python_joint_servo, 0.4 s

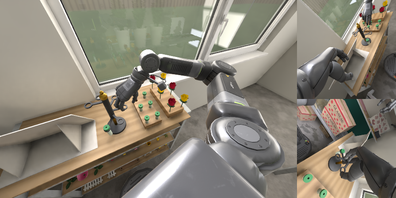R joints 79 61 -68 124 103 -66 -39, 362 -144 228, 24 2 -97, -9 100 0, 46, tips 15 16 124, 24 77 125, 6 77 125, -10 40 66, -21 39 60. L joints 108 81 -63 118 116 -90 2, 312 298 402, 0 0 -100, -71 71 0, 46, tips 15 -16 124, 24 -77 125, 6 -78 125, -10 -40 66, -21 -39 59. Torso joints 377. Base. Head -35 47. Camera 56 -46 590, 56 -40 -73, -58 -82 0
right.servo_j([1.379, 1.064, -1.185, 2.158, 1.799, -1.147, -0.684])
right.gripper.move(0.046)
right.move_thumb(0.015, 0.016, 0.124)
right.move_index(0.024, 0.077, 0.125)
right.move_middle(0.006, 0.077, 0.125)
right.move_ring(-0.010, 0.040, 0.066)
right.move_little(-0.021, 0.039, 0.060)
left.servo_j([1.879, 1.406, -1.092, 2.052, 2.032, -1.570, 0.032])
left.gripper.move(0.046)
left.move_thumb(0.015, -0.016, 0.124)
left.move_index(0.024, -0.077, 0.125)
left.move_middle(0.006, -0.078, 0.125)
left.move_ring(-0.010, -0.040, 0.066)
left.move_little(-0.021, -0.039, 0.059)
torso.move(0.377)
base.move(0.000, 0.000, 0.000)
head.move(-0.617, 0.812)

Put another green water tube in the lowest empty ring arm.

right.servo_j([1.267, 1.161, -1.171, 1.925, 1.942, -1.197, -1.128])
right.move_little(-0.022, 0.039, 0.059)
left.servo_j([1.881, 1.405, -1.091, 2.051, 2.032, -1.571, 0.033])
left.gripper.move(0.047)
left.move_middle(0.006, -0.077, 0.125)
left.move_little(-0.021, -0.040, 0.059)
